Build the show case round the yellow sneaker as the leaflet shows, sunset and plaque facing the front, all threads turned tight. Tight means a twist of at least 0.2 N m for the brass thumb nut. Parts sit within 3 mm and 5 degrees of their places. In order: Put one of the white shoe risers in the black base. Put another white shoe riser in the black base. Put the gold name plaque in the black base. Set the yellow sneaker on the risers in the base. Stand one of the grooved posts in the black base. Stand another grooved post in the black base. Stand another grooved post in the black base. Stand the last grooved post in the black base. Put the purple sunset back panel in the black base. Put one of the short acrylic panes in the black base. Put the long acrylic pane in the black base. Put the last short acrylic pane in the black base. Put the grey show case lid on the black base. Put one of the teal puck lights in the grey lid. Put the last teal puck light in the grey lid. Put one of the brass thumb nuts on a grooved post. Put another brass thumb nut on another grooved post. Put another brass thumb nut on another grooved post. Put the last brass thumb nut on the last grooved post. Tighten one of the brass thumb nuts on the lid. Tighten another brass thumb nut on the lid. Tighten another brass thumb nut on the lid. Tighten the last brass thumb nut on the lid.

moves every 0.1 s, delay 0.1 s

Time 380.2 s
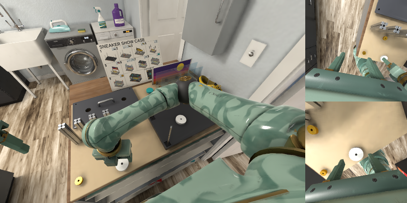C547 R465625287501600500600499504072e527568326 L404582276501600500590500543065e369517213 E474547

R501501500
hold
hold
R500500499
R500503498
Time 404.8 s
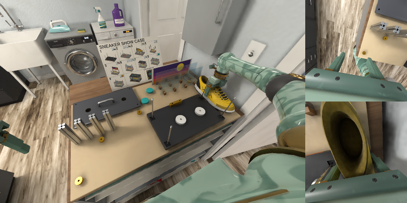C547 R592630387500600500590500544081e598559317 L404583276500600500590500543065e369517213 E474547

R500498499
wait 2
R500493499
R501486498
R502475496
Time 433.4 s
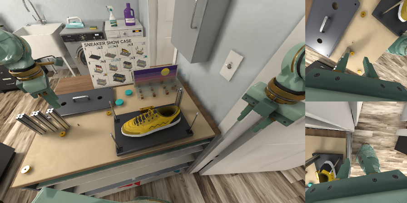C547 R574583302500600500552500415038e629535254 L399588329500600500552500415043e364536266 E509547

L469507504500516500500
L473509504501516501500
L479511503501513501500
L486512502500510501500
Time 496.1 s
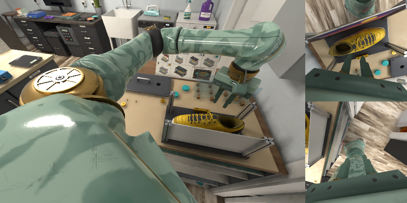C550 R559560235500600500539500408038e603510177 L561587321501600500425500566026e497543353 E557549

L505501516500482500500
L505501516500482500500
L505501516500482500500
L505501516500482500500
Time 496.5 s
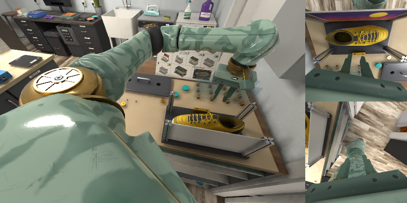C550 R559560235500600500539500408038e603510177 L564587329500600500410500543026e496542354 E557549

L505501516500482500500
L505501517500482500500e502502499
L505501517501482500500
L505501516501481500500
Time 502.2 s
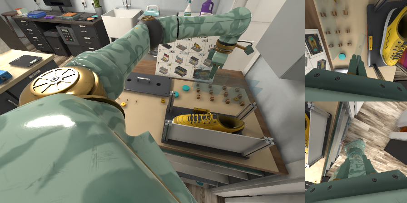C550 R559560235500600500539500408038e603510177 L566587362500600501445501416002e495537354 E557549

L474484480499518500500
L474485480500519500500
L474485480500519501500
L474485480499518501500
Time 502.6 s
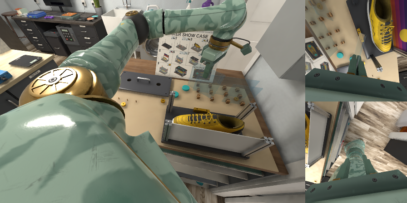C550 R559560235500600500539500408038e603510177 L553579352501600501423501437002e481534358 E557549

L474485480499518501500
L474484480499518500500
L474484480499518500500
L474485481500518501500
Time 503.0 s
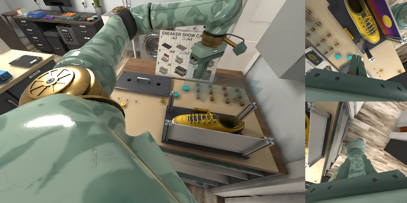C550 R559560235500600500539500408038e603510177 L543574345501600500410501456002e474532359 E557549

L474486481500519501500
L474485480500519500500
L474485480499518500500
L474487480499518501500
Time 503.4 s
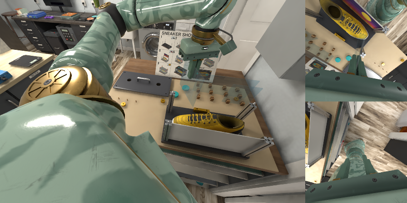C550 R559560235500600500539500408038e603510177 L532568337501600501401501483002e466530360 E557549

L475489480500518501500
L476493481500517500500
L477498483499516500500
L482506486499513501500
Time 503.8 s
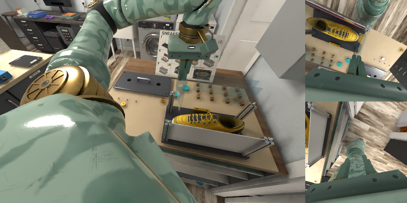C550 R559560235500600500539500408038e603511178 L520564328501600500401501511002e457529359 E557549

L487513490500510501500
L493514495500506500500
L498511498
L499506499
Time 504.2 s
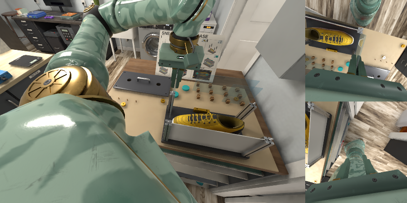C550 R559560235500600500539500408038e603510177 L516570325500600500402500521002e455532359 E557549

L500503499
L500501500
hold
hold
hold
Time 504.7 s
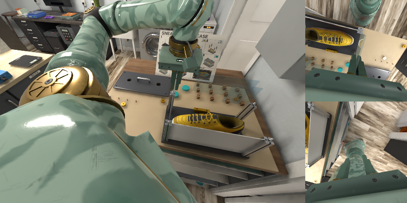C550 R559560235500600500539500408038e603510177 L516571325500600500402500521002e455532359 E557549

L500500500
L499502500500501500500
L499504500
L500504500
L500504500
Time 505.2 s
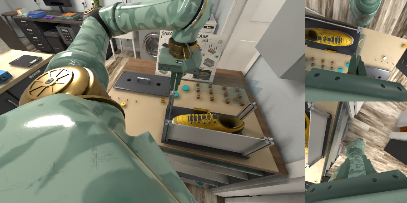C550 R559560235500600500539500408038e603510177 L516572325500600500402500522002e454533359 E557549

L500503499
L499503499
L499503500
L500503500
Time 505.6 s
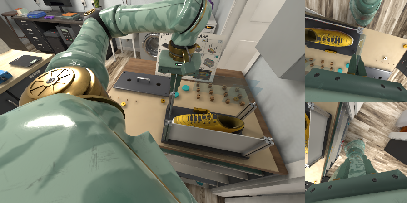C550 R559560235500600500539500408038e603510177 L516574326500600500402500522002e454534359 E557549

L500503500
hold
hold
hold
L500503499
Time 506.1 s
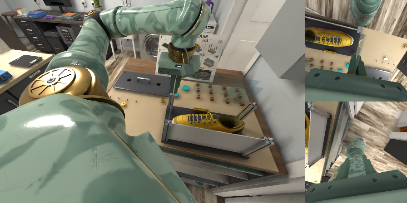C550 R559560235500600500539500408038e603510177 L516575326500600500402500522002e454535359 E557549

L500508499501500500500
L500516500
L500523500
L500531500
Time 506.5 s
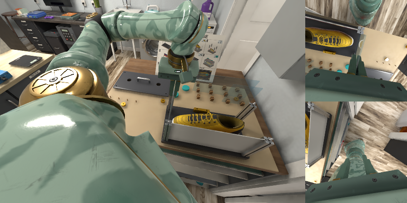C550 R559560235500600500539500408038e603510178 L516580325500600501402500522002e454536360 E557549

L500536500
L499535500
L499532500
L500528499
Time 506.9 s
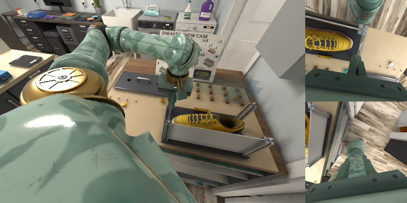C550 R559560235500600500539500408038e603510177 L516597325500600501402500522002e453544359 E557549

L500525499
L500520500
L500515500
L500511499
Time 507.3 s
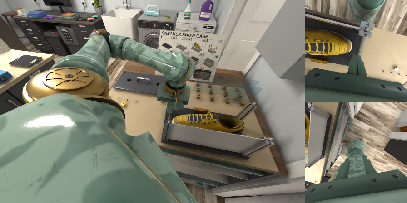C550 R559560235500600500539500408038e603510177 L517606325500600500402500522002e453548359 E557549

L500507499
L500503500
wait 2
L499501500
L499500500500500500512
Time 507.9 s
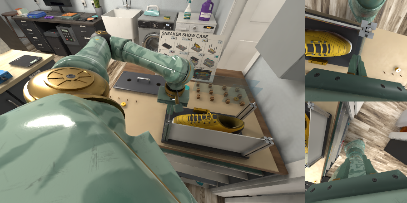C550 R559560235500600500539500408038e603511178 L517608325500600500402500522002e453549359 E557549

hold
hold
hold
L500498499
L500494500
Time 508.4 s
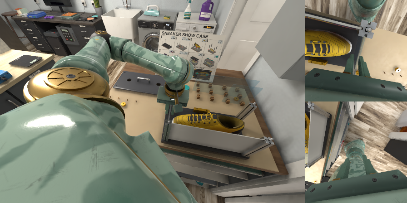C550 R559560235500600500539500408038e603510177 L517608325500600500402500522014e452549359 E557549

L500488500
L500478500
L501468500
L503460500
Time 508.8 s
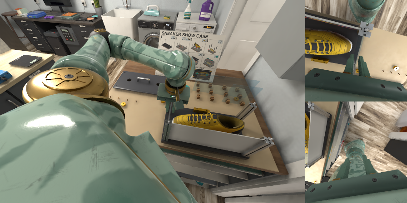C550 R559560235500600500539500408038e603510177 L517601325500600500402500522014e453545359 E557549

L508456501
L517465504
L526477507e524488503
L528488508
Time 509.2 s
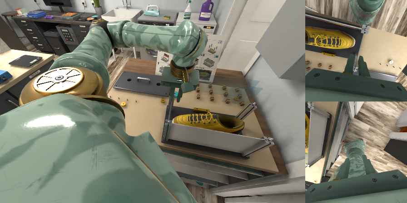C550 R559560235500600500539500408038e603510178 L521586326500600501402500522014e457540360 E557549

L523495506
L516498504
L509499502
L504499501
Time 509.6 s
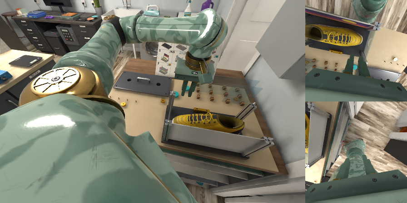C550 R559560235500600500539500408038e603510178 L531582329500600500402500522014e467538360 E557549

hold
hold
hold
B501499501
B504496503
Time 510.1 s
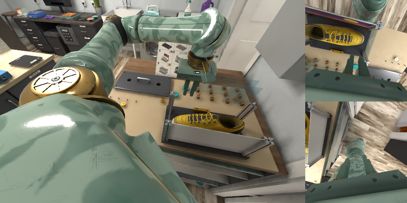C550 R559560235500600500539500408038e603510177 L532582329500600501402500522014e467538360 E557549

L500500500499500500500 B508492507
B512487511
B516483515
B520479518
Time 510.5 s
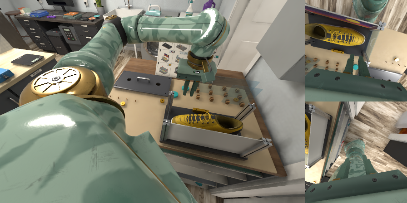C550 R559560235500600500539500408038e605510178 L532583329500600500402500522014e468538360 E557549

B523477521
B525475523
B527473524
B528471525
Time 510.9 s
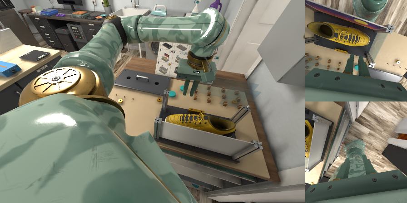C550 R559560235500600500539500408038e606510178 L532582329500600500402500522014e468538360 E557549

B528470526
B528471526
B528472525
B526474523
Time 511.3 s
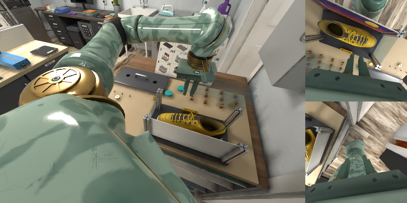C549 R559560235500600500539500408038e603510178 L532582329500600500402500522014e467538361 E557549

L500500500 B524476521
B521478519
B518481516
B514485513
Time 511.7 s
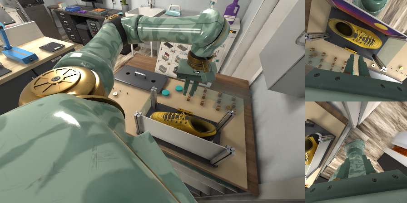C550 R559560235500600500539500408038e603510177 L532583329500600500402500522014e467538360 E557549

B510489510
B506494506
hold
hold
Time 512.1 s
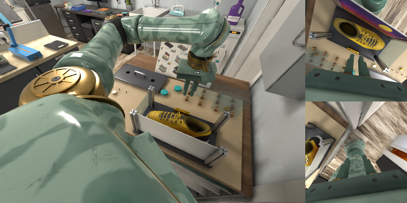C550 R559560235500600500539500408038e603511178 L532583329500600500402500522014e467538360 E557549

L501500502500498500512
L506501504500496500500
L513502508500492500500
L517503512500488500500
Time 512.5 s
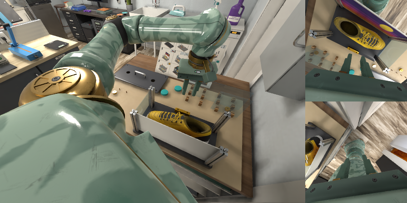C550 R559560235500600500539500408038e603511178 L534583331500600500402500518026e469538360 E557549

L521503516500485500500
L525504519500483500500
L527504520501482500500
L527504520501482499500
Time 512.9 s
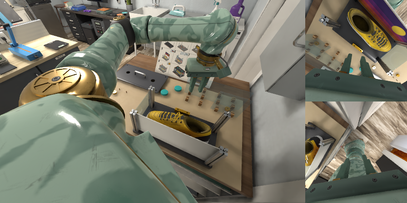C550 R559560235500600500539500408038e603510177 L542584337500600499400500498026e474539360 E557549

L526504519501482499500
L526504519501482500500
L527504520500482500500
L527504520500482499500
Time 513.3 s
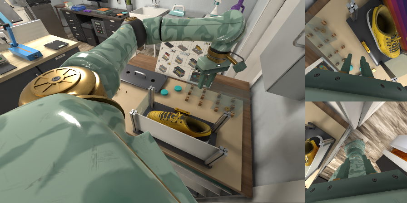C550 R559560235500600500539500408038e603510177 L554586345499600500404499471026e483539358 E557549

L526504520501482499500
L526504519501482499500
L527504519501482500500
L527504520501482500500
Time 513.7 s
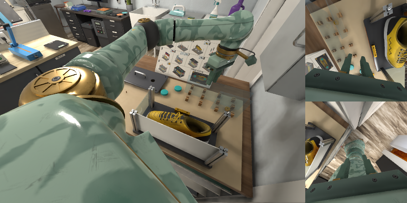C550 R559560235500600500539500408038e603510177 L566588354500600499416500446026e493539355 E557549

L527504520501481499500
L526506519501482499500
L524508517501483499500
L521509516501484500500
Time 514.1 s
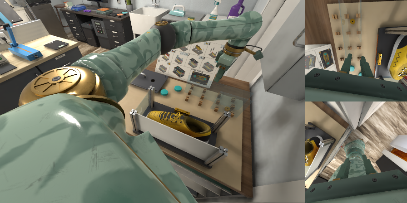C550 R559560235500600500539500408038e603510177 L579591363500600500436499423026e510540346 E557549

L516511512501487500500
L511513507501490499500
L505512504501493499500
L502509502
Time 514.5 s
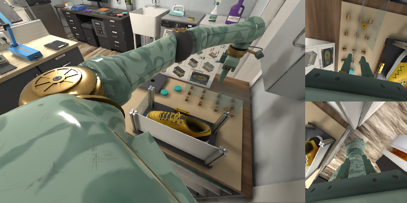C550 R559560235500600500539500408038e603510178 L584596368499600500450500413026e518541340 E557549

L501505500500499500500
L500502500500499500500
hold
hold
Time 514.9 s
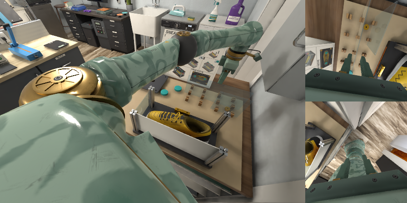C550 R559560235500600500539500408038e603510177 L585598368500600500453500412026e519543338 E557549

hold
L500505500
L500512500
L500521499
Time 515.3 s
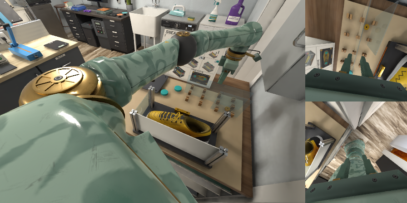C550 R559560235500600500539500408038e603510177 L585599368500600500453500412026e519543338 E557549

L500526499
L499525500
L500520500
L500513500
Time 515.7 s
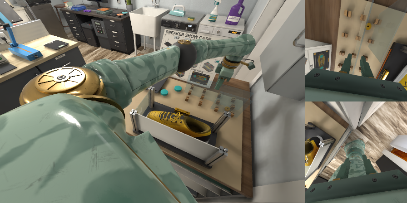C550 R559560235500600500539500408038e603510177 L585610368500600500453500412026e520548337 E557549

L500507500500500500474
hold
L499499500
hold
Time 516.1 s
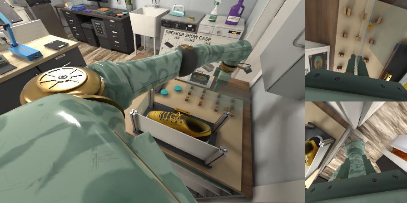C550 R559560235500600500539500408038e603510177 L585614368500600500453500412002e522550335 E557549

hold
hold
L500498500
hold
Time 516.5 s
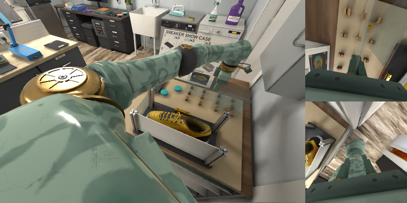C550 R559560235500600500539500408038e603510177 L585614368500600500453500412002e521550335 E557549

hold
hold
L500494499
L499488499
L497479501
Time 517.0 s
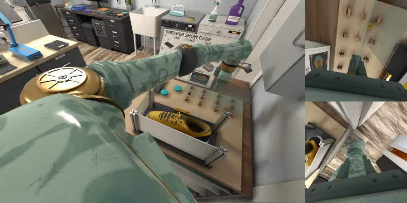C550 R559560235500600500539500408038e603510177 L585613368500600500453500412003e522550335 E557549

L492472503
L479472510e470485527
L465476516
L459477518
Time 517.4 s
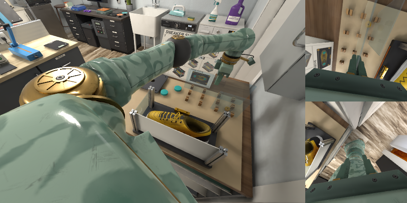C550 R559560235500600500539500408038e603510178 L581602370500600501453501412003e514545343 E557549

L463473515
L474464504
L486455492
L488453484500499500500
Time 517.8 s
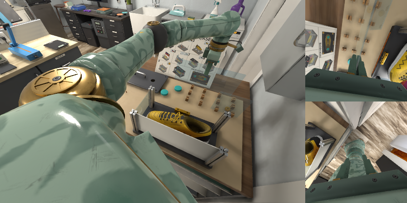C550 R559560235500600500539500408038e603510177 L567590376500600500453500412003e498539353 E557549

L484457479
L478464473
L474470467
L472479463
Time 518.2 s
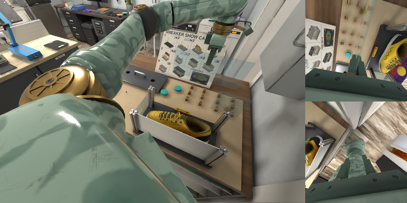C550 R559560235500600500539500408038e603510177 L560572367500600501454501411003e489530356 E557549

L471486461
L470491460
L469494459
L470496461
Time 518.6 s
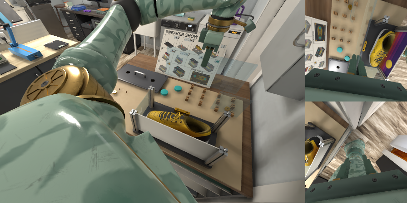C550 R559560235500600500539500408038e603510177 L547566351500600501454501411003e476525358 E557549

L474499465
L480504473
L485509480
L491511489
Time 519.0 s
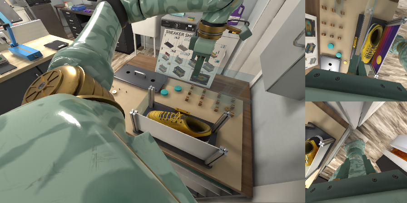C550 R559560235500600500539500408038e603510177 L536566337500600501454501411003e468524359 E557549

L497510496
L500506498
L500502499
hold
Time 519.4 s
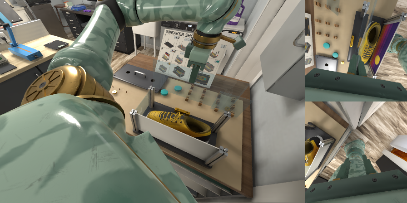C550 R559560235500600500539500408038e603510177 L534570334500600501454500411003e467526359 E557549

hold
hold
L500501501500499500500
L499503501499499501500
L499504501
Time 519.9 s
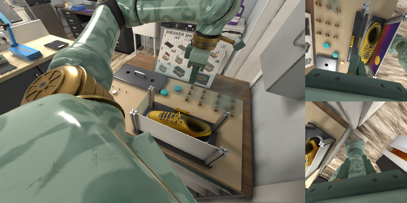C550 R559560235500600500539500408038e603510177 L534571334500600500455500411003e467526359 E557549

L499504501
L500505500
L500504499
L500503500
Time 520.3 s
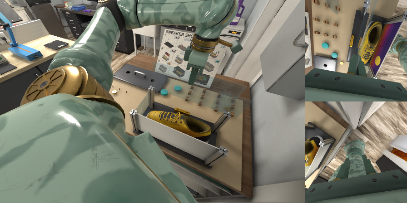C550 R559560235500600500539500408038e603510177 L534573334499600500455499411003e466527359 E557549

L499502500
L499502500
L500502499
L500502499
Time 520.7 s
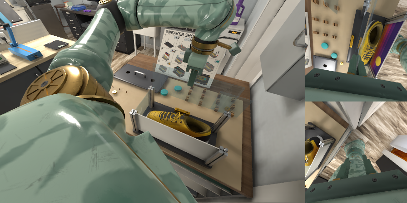C550 R559560235500600500539500408038e603510177 L534575334499600500455499411003e466528359 E557549

hold
L499500500
hold
hold
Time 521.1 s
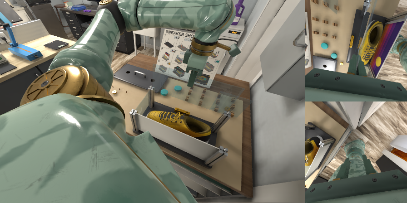C550 R559560235500600500539500408038e603510177 L533575335499600500455499411003e466528359 E557549

L500503500
L500508500501499500500
L500515499
L500522500
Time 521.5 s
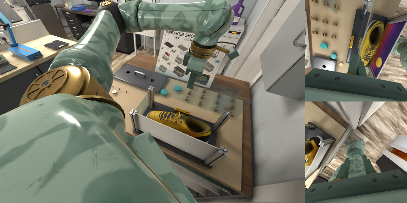C550 R559560235500600500539500408038e603510178 L534579334499600500455500411003e467530360 E557549

L499530500
L499535500
L499535500
L499532500
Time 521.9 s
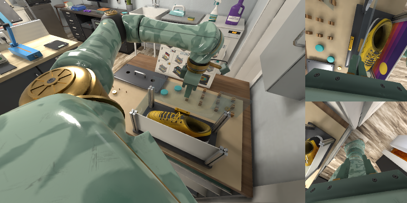C550 R559560235500600500539500408038e603510177 L533594334499600500455500411003e466537360 E557549

L499528500
L500524500
L500519500
L500515499
